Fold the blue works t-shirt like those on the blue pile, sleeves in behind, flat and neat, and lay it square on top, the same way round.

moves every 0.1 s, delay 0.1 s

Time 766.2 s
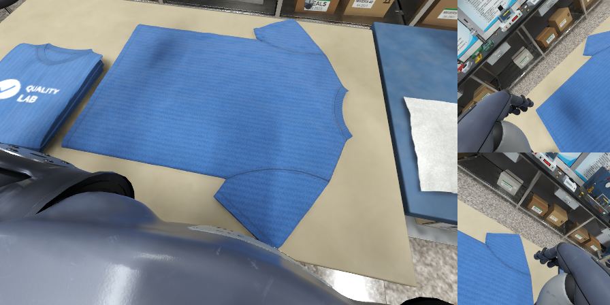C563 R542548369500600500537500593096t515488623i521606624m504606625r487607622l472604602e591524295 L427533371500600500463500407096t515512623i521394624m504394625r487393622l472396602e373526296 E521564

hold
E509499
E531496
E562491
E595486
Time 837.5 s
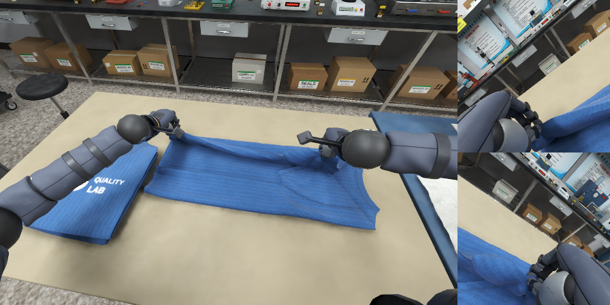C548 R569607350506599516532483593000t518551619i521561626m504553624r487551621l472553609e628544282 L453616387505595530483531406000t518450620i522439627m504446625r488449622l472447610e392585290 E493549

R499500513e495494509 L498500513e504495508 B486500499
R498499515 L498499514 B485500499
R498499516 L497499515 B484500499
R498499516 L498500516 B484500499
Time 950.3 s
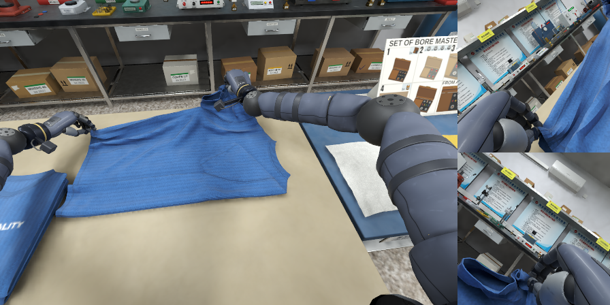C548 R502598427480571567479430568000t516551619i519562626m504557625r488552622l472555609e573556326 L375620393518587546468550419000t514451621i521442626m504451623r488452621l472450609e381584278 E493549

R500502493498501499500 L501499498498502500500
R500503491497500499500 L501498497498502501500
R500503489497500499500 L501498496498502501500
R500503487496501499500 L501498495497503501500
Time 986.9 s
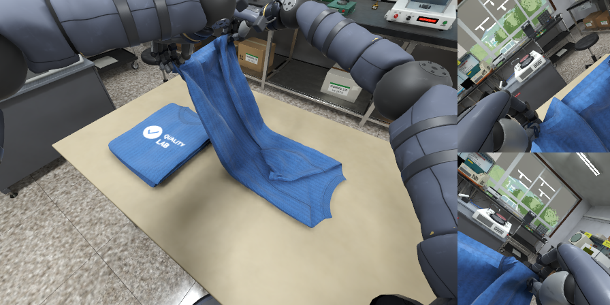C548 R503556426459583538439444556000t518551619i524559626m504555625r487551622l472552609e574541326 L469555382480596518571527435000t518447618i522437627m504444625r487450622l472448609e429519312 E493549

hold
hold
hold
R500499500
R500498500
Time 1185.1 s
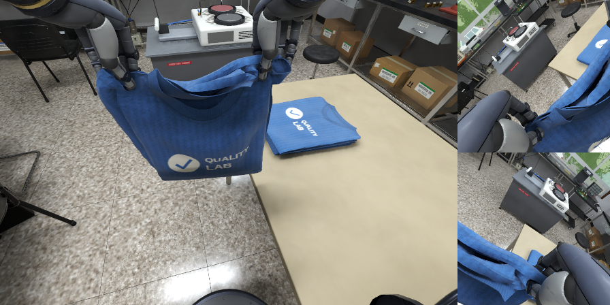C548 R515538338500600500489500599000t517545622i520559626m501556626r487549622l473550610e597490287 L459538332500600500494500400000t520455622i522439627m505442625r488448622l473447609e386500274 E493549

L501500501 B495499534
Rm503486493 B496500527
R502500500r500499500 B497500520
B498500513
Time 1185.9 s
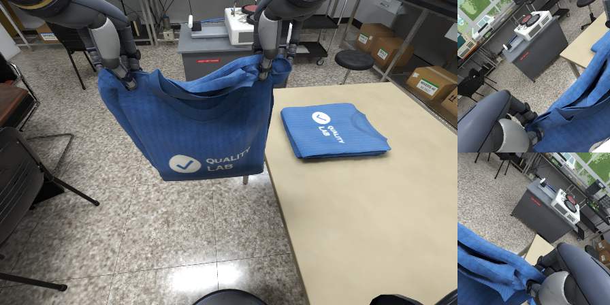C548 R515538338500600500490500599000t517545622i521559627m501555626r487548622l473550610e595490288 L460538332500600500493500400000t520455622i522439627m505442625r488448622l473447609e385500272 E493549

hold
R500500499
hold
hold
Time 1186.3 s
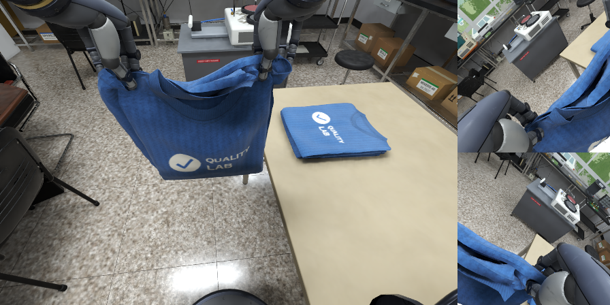C548 R515538337500600500490500599000t517545622i521559627m501555626r487548622l473550610e596490288 L460538332500600500493500400000t520455622i522439627m505442625r488448622l473447609e385500272 E493549

hold
hold
hold
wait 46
B503500500
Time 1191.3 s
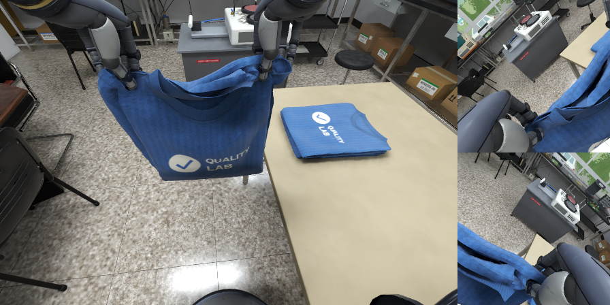C548 R515538337500600500490500599000t517545622i521559627m501555626r487548622l473550610e596490288 L460538332500600500493500400000t520455622i522439627m505442625r488448622l473447609e385500272 E493549

B508500500
B515500500
B522500499
B529500499
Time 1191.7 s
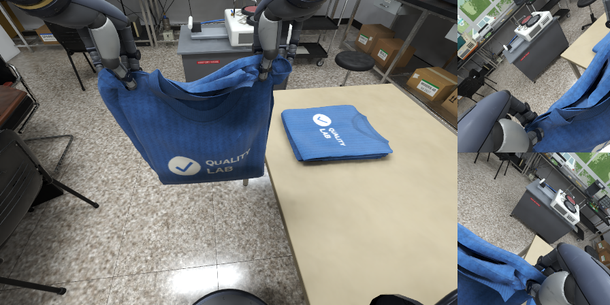C548 R515538338500600500490500599000t517545622i521559627m501555626r487548622l473550610e596490287 L460538332500600501493501400000t520455622i522439627m505442625r488448622l473447609e385500271 E493549

B535500499
B541500499
B546500499
B551500499
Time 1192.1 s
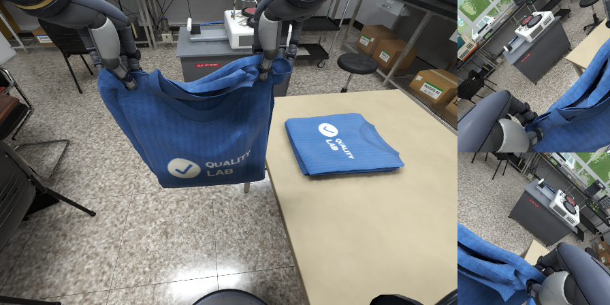C548 R515538338500600500490500599000t517545622i521559627m501555626r487548622l473550610e596490286 L460538332500600501493501400000t520455622i522439627m505442625r488448622l473447609e385500269 E493549

B556500498
B561500498
B564500498
B566500498
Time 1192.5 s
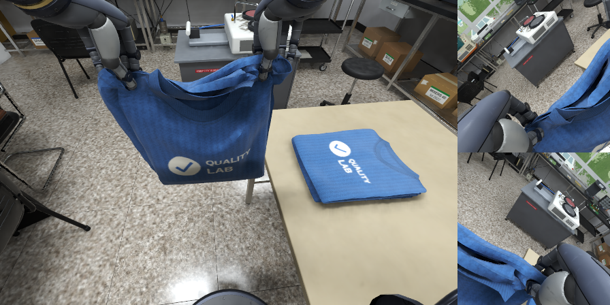C548 R515538338500600500490500599000t517545622i521559627m501555626r487548622l473550610e596490285 L460538332500600501493501400000t520455622i522439627m505442625r488448622l473447609e385500268 E493549

B568500497
B570500497
B572500497
B572500498
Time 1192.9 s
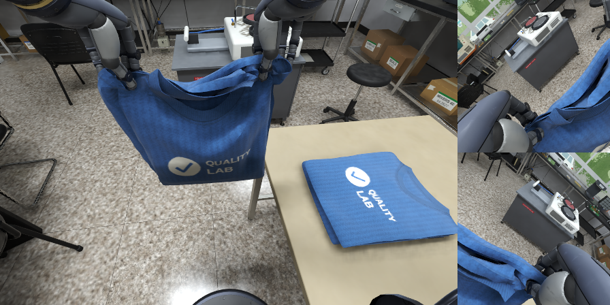C548 R515538338500600500490500599000t517545622i521559627m501555626r487548622l473550610e596490284 L460538332500600500493500400000t520455622i522439627m505442625r488448622l473447609e385500268 E493549

B571500498
B570500498
B568500497
B566500497
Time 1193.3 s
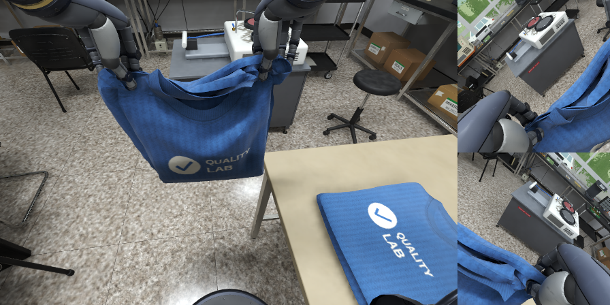C548 R515538337500600500490500599000t517545622i521559627m501555626r487548622l473550610e596490284 L460538332500600500493500400000t520455622i522439627m505442625r488448622l473447609e385500268 E493549

B563500498
B559500498
B555500498
B550500498
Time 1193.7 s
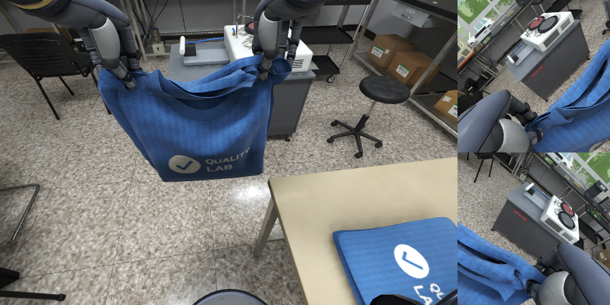C548 R515538337500600499490501599000t517545622i521559627m501555626r487548622l473550610e596490284 L460538332500600500493500400000t520455622i522439627m505442625r488448622l473447609e385500268 E493549

B545500499
B539500499
B533500499
B527500499
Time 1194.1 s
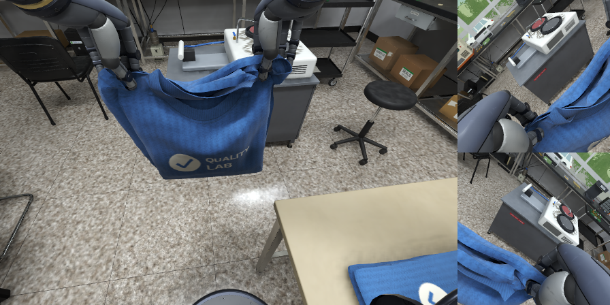C548 R515538337500600499490501599000t517545622i521559627m501555626r487548622l473550610e596490286 L460538332500600500493500400000t520455622i522439627m505442625r488448622l473447609e385500269 E493549

B521500499
B514500499
B506500500
B501500499
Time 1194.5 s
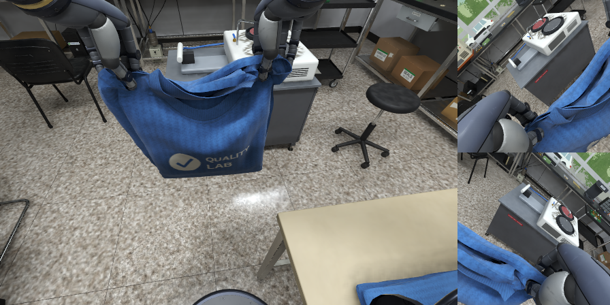C548 R515538337500600499490501599000t517545622i521559627m501555626r487548622l473550610e596490287 L460538332500600500493500400000t520455622i522439627m505442625r488448622l473447609e385500271 E493549

B500500494
B501500487
B501500479
B501500473
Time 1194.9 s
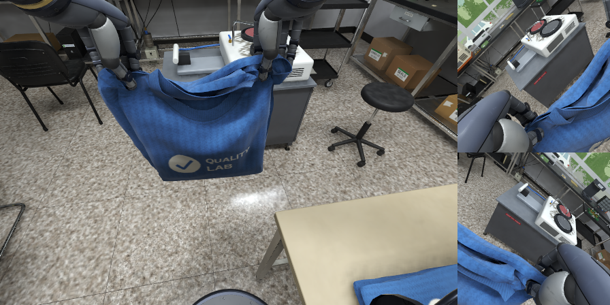C548 R515538338500600500490500599000t517545622i521559627m501555626r487548622l473550610e595490289 L460538332500600501493501400000t520455622i522439627m505442625r488448622l473447609e385500271 E493549

B501500466
L502499499 B501500460
R501499499 B502500454
B502500449
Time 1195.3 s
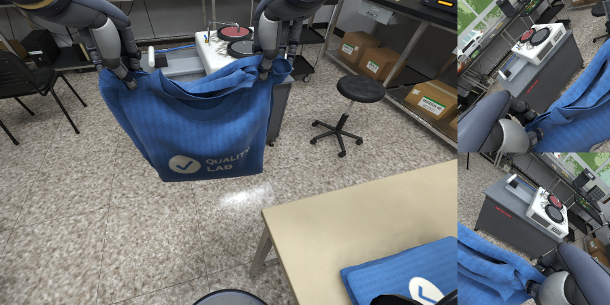C548 R515538337500600500490500599000t517544622i521559627m501556626r487548622l473550610e594490290 L460538332500600500493500400000t520455622i522439627m505442625r488448622l473447609e384500270 E493549

B502499444
R501500500t504535478 B502499439
B503499435
B503499431
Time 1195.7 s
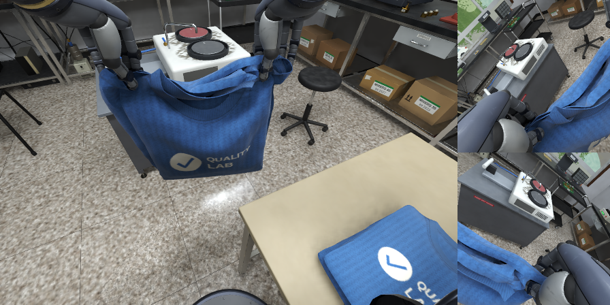C548 R516538337500600500490500599000t517544622i521559627m501556626r487548622l473550610e594490290 L460538332500600500493500400000t520455622i521439627m505442625r488448622l473447609e384500269 E493549

B503499427
B503499424
R501500499 B503499422
B503499420
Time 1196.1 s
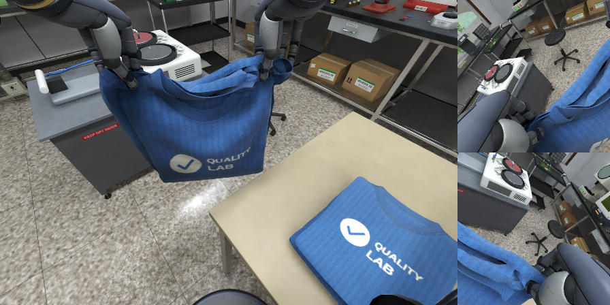C548 R516538337500600500490500599000t517544622i521559627m501556626r487548622l473550610e594490290 L460538332500600500493500400000t520455622i521439627m505442625r488448622l473447609e384500268 E493549

B503499418
B503499417
L501500500 B503499417
B503499417
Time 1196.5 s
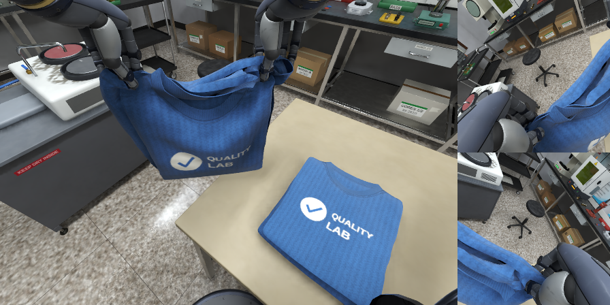C548 R516538337500600500490500599000t517545622i521558627m501556626r487548622l473550610e594490291 L460538332500600500493500400000t520455622i521439627m505442625r488448622l473447609e384500268 E493549

B503499418
L500499499 B502499420
B502499421
B503499423
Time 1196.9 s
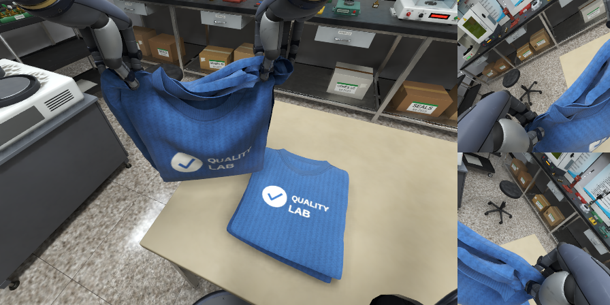C548 R516538337500600500490500599000t517545622i521558627m501556626r487548622l473550610e594490290 L460538332500600500493500400000t521455622i521439627m505442625r488449622l473447609e384500268 E493549

B503499426
B502499430
B502499433
B502499437
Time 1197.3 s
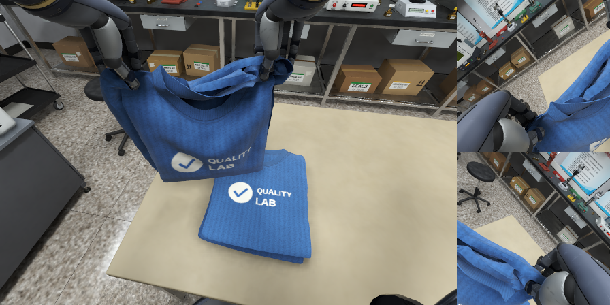C548 R516538337500600500490500599000t517545622i521558627m501556626r487548622l473550610e594490290 L460538332500600500493500400000t521455622i521439627m505443625r488449622l473447609e384500268 E493549

B502499443
R499499500 L499500499 B501499448
Li498529487 B501499453
B501499458
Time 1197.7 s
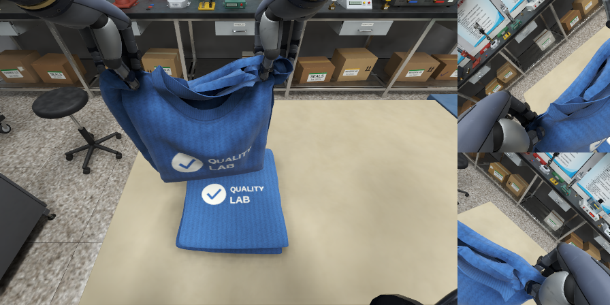C548 R516538337500600500490500599000t517545622i521558627m501556626r487548622l473550610e595490289 L460538332500600500493500400000t522455622i521439627m505443625r488449622l473447609e384500269 E493549

B501499464
Lm500511495 B501499471
Ll500501500 B501499477
Lr500501500 B500499484
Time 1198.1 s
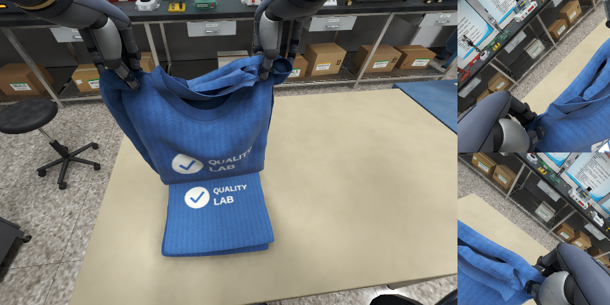C548 R516538337500600500490500599000t517545622i521558627m501555626r487548622l473550610e595490289 L460538332500600500493500400000t522455622i521439627m505444625r488449622l473447609e385500271 E493549

R498500499 L498499499 B500499491
L498499499
hold
hold
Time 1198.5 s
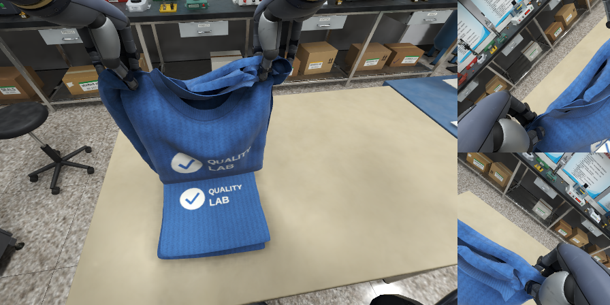C548 R515538337500600500490500599000t517545622i521558627m501555626r487548622l473550610e596490288 L459538332500600500493500400000t522455622i521439627m504444625r488449622l473448609e385500272 E493549

hold
B500500500
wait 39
R500500498 L500500498
R500500496 L500500496499500500500
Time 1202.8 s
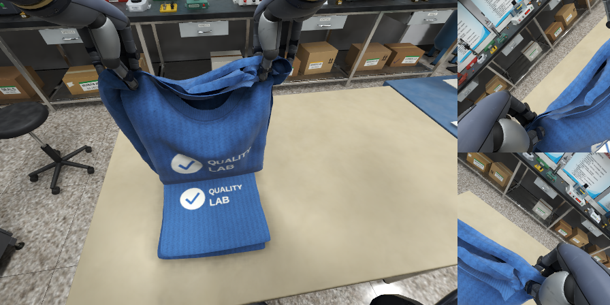C548 R515538337500600500490500599000t517545622i521558627m501555626r487548622l473550610e596490288 L459538332500600500493500400000t522455622i521439627m504444625r488449622l473448609e385500272 E493549

R501499493499500500500 L501499493
R501499490 L501499490499500500500
R501500488499500500500 L501500488498500500500
R501500486498500500500 L501500486
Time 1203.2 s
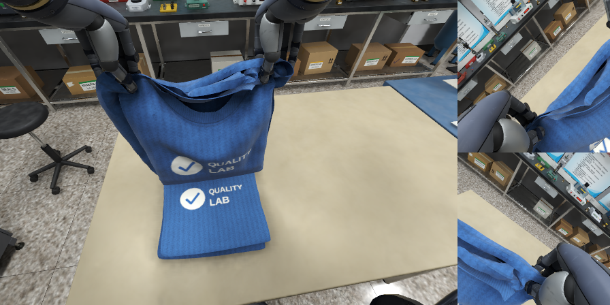C548 R515538335500600499490501599000t517545622i521558627m501555626r487548622l473550610e596490287 L460538329500600499493499400000t522455622i521439627m504444625r488449622l473448609e385500271 E493549

R502500485497500499500 L501500484498500500500
R502501484 L502501483497500500500
R502501482498500500500 L502501482497500500500
R502501481497500500500 L502501481498500501500
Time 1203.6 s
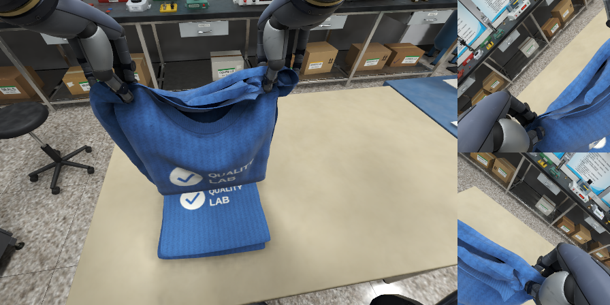C548 R516538328501600496490504599000t517545622i521558627m501555626r487548622l473550610e597489285 L460538322500600496493496400000t522455622i521439627m504444625r488449622l473448609e384500269 E493549

R502501480497500500500 L502501480497500501500e499496492
R502501480497500500500e504504501 L502501480497500500500e499496492
R502502479497500499500e504504502 L502502479497500500500e498498493
R502503480497500499500 L502503479497500500500e498498494
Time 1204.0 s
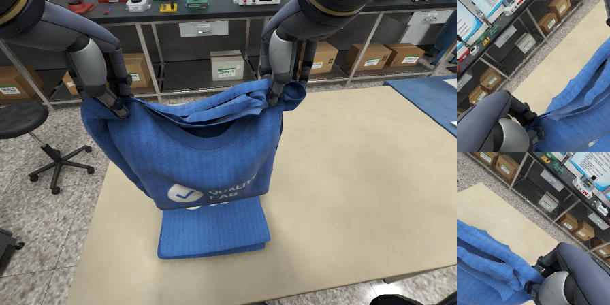C548 R517539319500600492490508599000t517545622i521558627m501555626r487548622l473550610e599490284 L461539313499600492493492401000t522455622i521439627m504444625r488449622l473448609e383499266 E493549

R502503480 L502503480497500500500e499498494
R503503480498500500500e504503500 L503503480498500500500
R503504480497500500500e503506505 L503503480498500500500
R503505482497500500500e502504503 L502504482497500500500
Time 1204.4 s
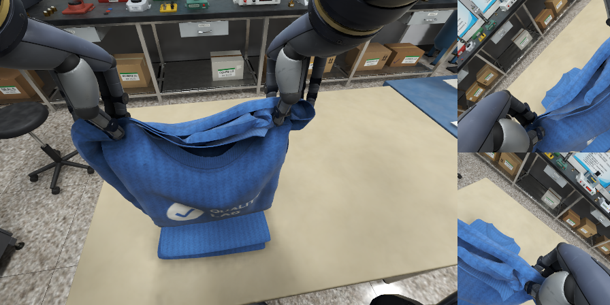C548 R518541310501599489490511599000t517545622i521558627m501555626r487548622l473550610e601491283 L462541304499599489493488401000t522455622i521439627m504444625r488449622l473448609e382498263 E493549

R502505483 L502505483
R501505484498500499500 L502505484498500500500
R501504484 L502505485498501500500
R502504486498500500500 L502505486498501500500
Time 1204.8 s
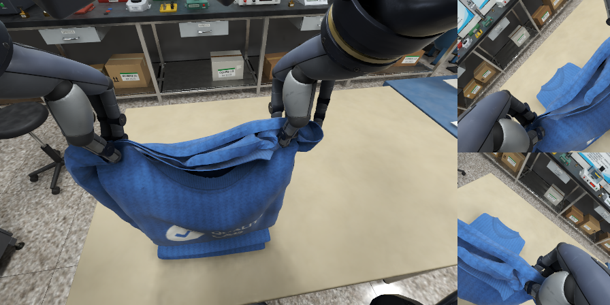C548 R518543302501599485490515598000t517545622i521558627m501555626r487548622l473550610e602491283 L462543296499599486493485401000t522455622i521439627m504444625r488449622l473448609e382497261 E493549

R502504489498500500500 L502505489
R502504492e500503503 L502503491499500500500
R501503493499500500500e500504506 L501502493
R500502495e500504506 L500502496499500500500
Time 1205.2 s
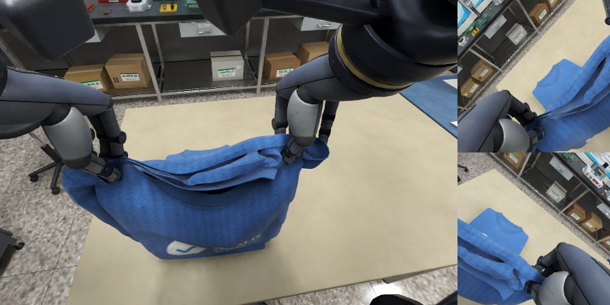C548 R519545297502599484490517598000t517545622i521558627m501555626r487548622l473550610e602492283 L463545291499599484493484402000t522455622i521439627m504444625r488449622l473448609e382497260 E493549

R500505499499500500500e499504506 L500506499
R500510502 L500510501498500500500
R499511504498500500500 L499511504
R499510505497500500500 L499510506498500500500
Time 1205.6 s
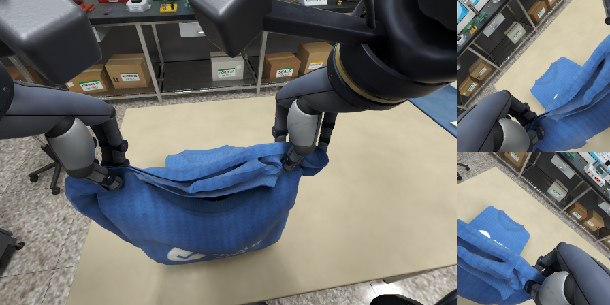C548 R519547296502598482490518598000t517545622i521558627m501555626r487548622l473550610e602493286 L463547290499598482493482402000t522455622i521439627m504444625r488449622l473448609e382497261 E493549

R499509508497500499500 L499509508497500500500
R499509512497500499500 L499509512497500501500
R499509514497501500500 L499509515496500501500
R499509515496501500500 L499509516496500500500
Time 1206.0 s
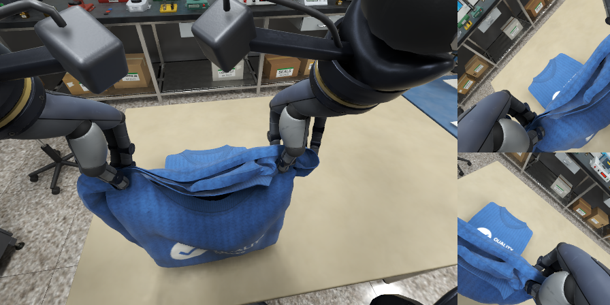C548 R519552300503597478490522597000t517545622i521558627m501555626r487548622l473550610e601496290 L463552294498598478493478403000t522455622i521439627m504444625r488449622l473448609e382499264 E493549

R498510515496500499500 L498509515496500500500
R498511514497500499500 L498511514496500500500e502504508
R498511514497500500500 L498512514497500500500
R498511514496500500500 L498512514497500500500
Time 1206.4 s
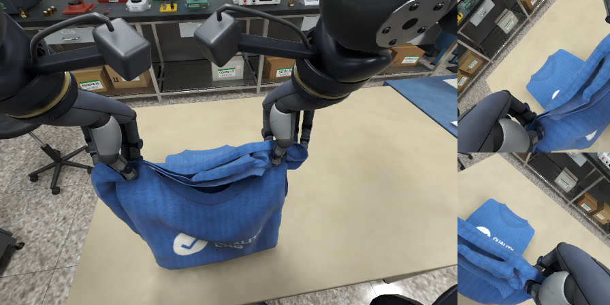C548 R518556306503596472491528596000t517545622i521558627m501555626r487548622l473550610e600499294 L462556300498596472493472404000t522455622i521439627m504444625r488449622l473448609e383501269 E493549

R499512514496500500500e497505508 L499512515497500500500
R499514515497500499500 L499513515497500500500
R498514514497501500500 L498513514497500500500
R498513514497501500500 L498513514497501501500
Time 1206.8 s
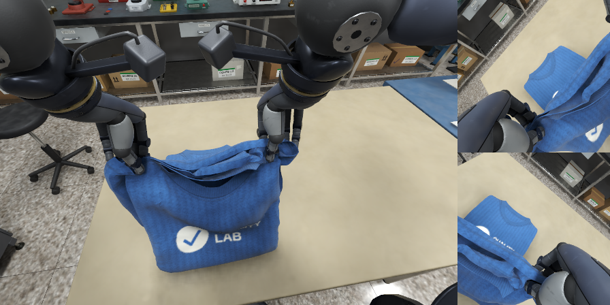C548 R518562312503594467491534594000t517545622i521558627m501555626r487548622l473550610e599502298 L462562307498594467493467406000t522455622i521439627m504444625r488449622l473448609e383504274 E493549

R498513514497500500500 L498513515497501500500
R498513514497500500500 L498514515496500500500
R498513514497500499500 L498514514496500500500
R499513514497500499500 L499513514497500500500
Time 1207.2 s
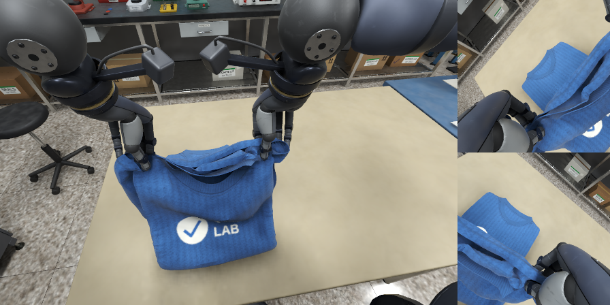C548 R517568318503592462491538592000t517545622i521558627m501555626r487548622l473550610e598506302 L461568313497592462492462408000t522455622i521439627m504444625r488449622l473448609e385507279 E493549

R499513514497500500500 L498513514497500500500
R498513514497501500500 L498513514497500501500
R498513513497500500500 L499512514497500501500
R499512513497500500500 L499512513497500500500e505503508
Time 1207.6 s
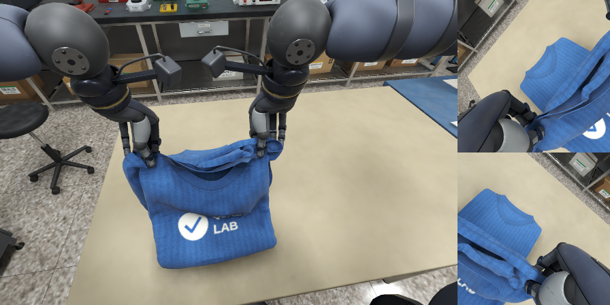C548 R516573324504590457492543590000t517545622i521558627m501555626r487548622l473550610e596510307 L460574319496590457493457410000t522455622i521439627m504444625r488449622l473448609e386511284 E493549

R499512512497500500500 L498512512498500500500
R498512511498500499500 L499511512498500500500
R498511511498501499500e495502505 L499511512498500500500
R499510511498501500500 L498511511498500500500
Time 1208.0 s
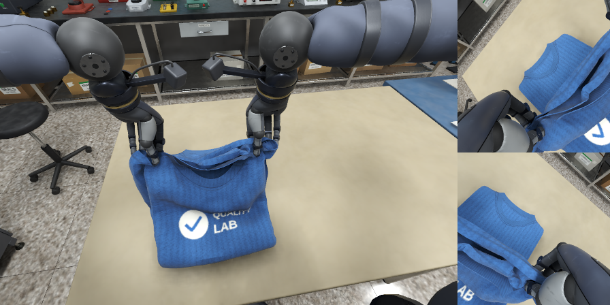C548 R516579330504588453492547588000t517545622i521558627m501555626r487548622l473550610e594513310 L460579325496588453493453412000t522455622i521439627m504444625r488449622l473448609e389513288 E493549

R499509510498500500500 L498510510498500500500
R499509509498500500500 L499509509498500500500
R499509509498500500500 L499508509498500500500
R499508507 L499507508
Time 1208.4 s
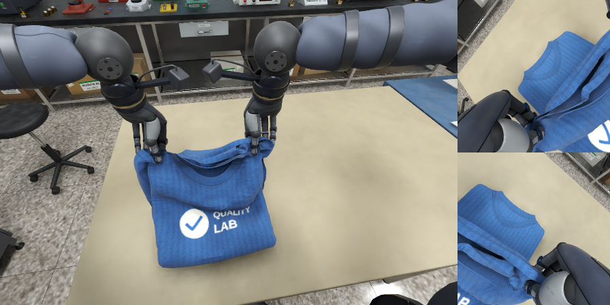C548 R515583334504587450493550586000t517545622i521558627m501555626r487548622l473550610e592515312 L459583329496587450493450414000t522455622i521439627m504444625r488449622l473448609e390516291 E493549

R499504504 L500505504499500500500
hold
hold
L500499499
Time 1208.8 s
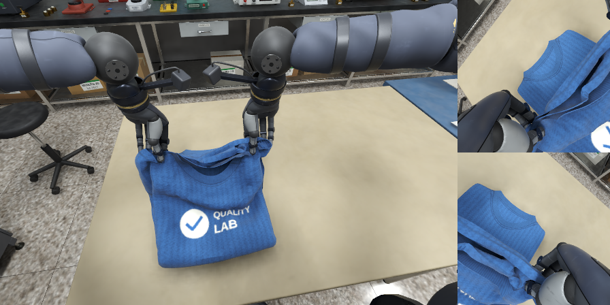C548 R515585336504586449492551586000t517545622i521558627m501555626r487548622l473550610e591517313 L459585331496586449493449415000t522455622i521439627m504444625r488449622l473448609e391517293 E493549

hold
hold
hold
R500500500499500500500
R500501501 L500500501
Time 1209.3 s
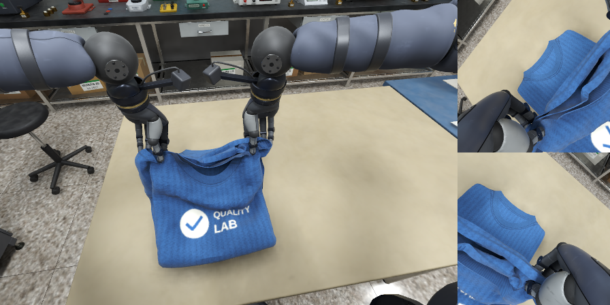C548 R515585336504586449492551586000t517545622i521558627m501555626r487548622l473550610e591517313 L459585331496586449493449414000t522455622i521439627m504444625r488449622l473448609e391517293 E493549

R500503504 L499503504499500500500
R500505507499500500500 L498505506498500500500
R499506508498500500500 L498506508498500500500
R499507509498500499500 L498507509498500500500
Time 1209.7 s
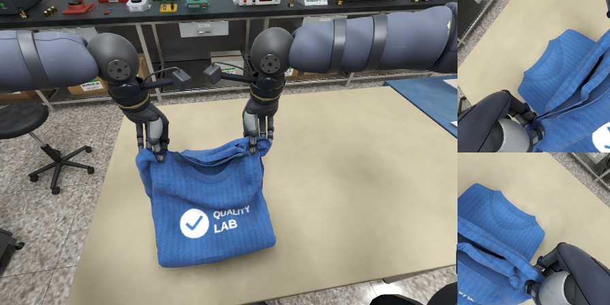C548 R515586338504585448492552585000t517545622i521558627m501555626r487548622l473550610e590518314 L459586333496585448493448415000t522455622i521439627m504444625r488449622l473448609e392518294 E493549

R499507510498500499500 L498507510
R499508511498500500500 L498508510498499501500
R499509512498500500500 L498509511498499501500
R499509512498500500500 L497509512498499500500
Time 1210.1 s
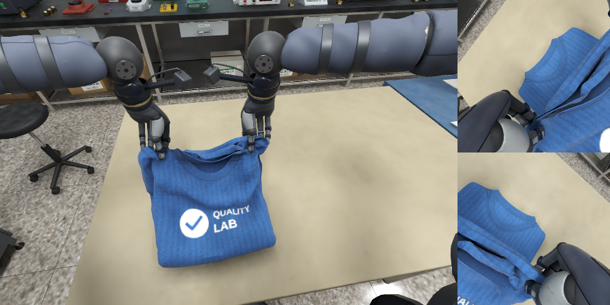C548 R515590342505584445493555583000t517545622i521558627m501555626r487548622l473550610e588520317 L458590337496584445493445417000t522455622i521439627m504444625r488449622l473448609e394520296 E493549

R499510512497500500500 L497510513497499500500
R498510513497500500500 L497510513497500500500e508505508
R498510514498500499500 L497510513498500500500
R499510514498500499500 L497510513498499500500
